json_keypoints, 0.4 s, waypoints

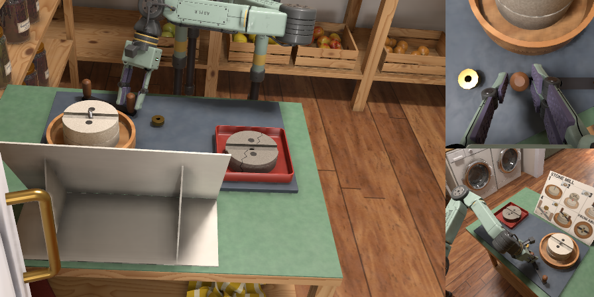R 634 -168 54, 50 -11 -86, -23 -97 -1, 34. Camera 1773 158 886, -77 -5 -64, -14 99 10
{"arm": {"points": [574.0, -154.3, 157.1, 640.1, -141.6, 54.2, 627.8, -194.1, 53.9]}}

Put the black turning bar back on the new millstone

{"arm": {"points": [574.0, -154.3, 157.3, 637.3, -153.6, 54.3, 630.6, -182.0, 54.2]}}
